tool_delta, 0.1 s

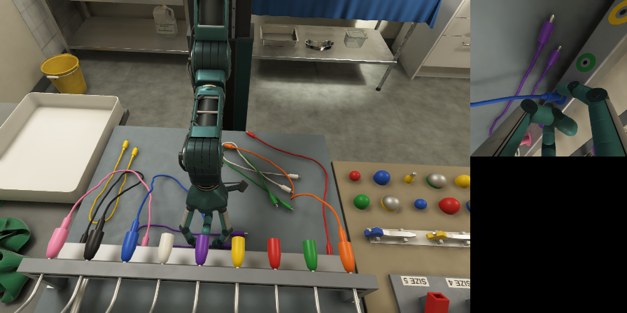R -50 618 232, -2 84 -54, -4 -54 -84, 36, tips 0 30 107, 21 12 152, -21 12 152. Base. Camera 1526, 2 79 61, 100 -3 0

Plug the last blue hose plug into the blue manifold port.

R499496499500501499499t500500500i500500500m500500500 B500500500
